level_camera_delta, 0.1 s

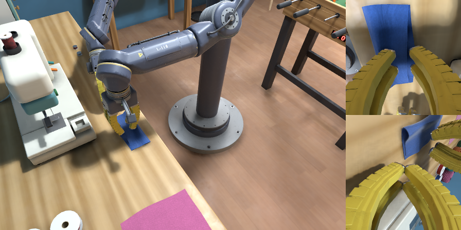R -229 643 641, 21 63 -75, 17 -78 -60, 0. L -159 652 530, -3 100 -2, -83 -3 -55, 21. Camera 1445, 0 75 67, 100 0 0

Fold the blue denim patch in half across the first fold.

R500500500500500500500 L498494500500500500506
